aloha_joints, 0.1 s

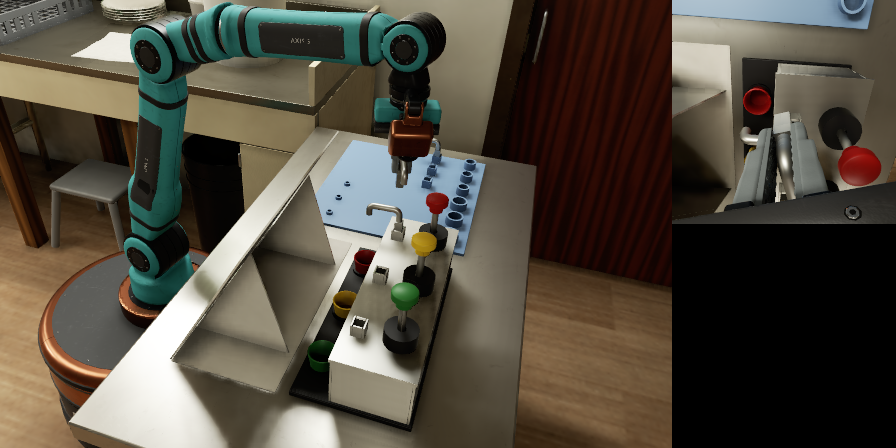R joints 44 10 74 -1 96 63, 558 -478 243, 0 -2 -100, 96 -29 1, 13. Base. Camera 192 -1305 748, 23 78 -58, 96 -26 3
[0.760, 0.167, 1.283, -0.016, 1.672, 1.100, 0.12, 0.000, 0.000, 0.000]

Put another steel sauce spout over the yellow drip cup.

[0.819, 0.200, 1.227, -0.029, 1.713, 1.528, 0.00, 0.000, 0.000, 0.000]
